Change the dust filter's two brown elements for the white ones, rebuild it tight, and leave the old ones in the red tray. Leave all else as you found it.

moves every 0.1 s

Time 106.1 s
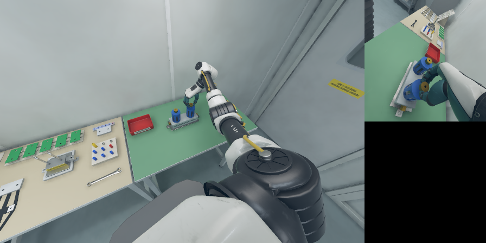C550 R516633400500600500405500470019t514530624i523563625m507564625r490543556l478541551e542586332 E466550

Rt502520494i499493498
hold
R500493498500501500500t502521493m499487494
R501483499500505500500
R504475501500511500500
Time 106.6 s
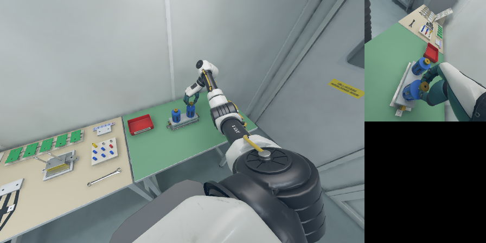C550 R517629400500600499403500475019t514530624i523563625m507564625r490543556l478541551e544586331 E466550

R512476506500517500500t502520494m499487495
R521487513500523500500t502522493
R528505519501529500500t503524491i499491497m499485493
R530522521501534500500t503526490i499490497m499484493
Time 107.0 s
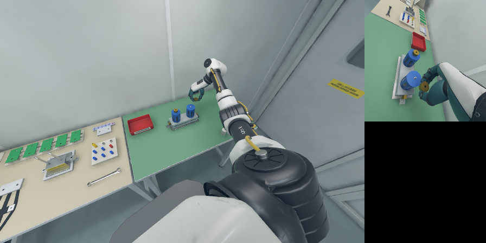C550 R526628407500600500401500511019t514530624i524563625m506564625r490543556l478541551e553587330 E466550

R528533519500536500500t503527489i499489496
R525539516500536500500t502526490
R522544514501537500500
R518547512502537500500t502524491i498492497m500483492
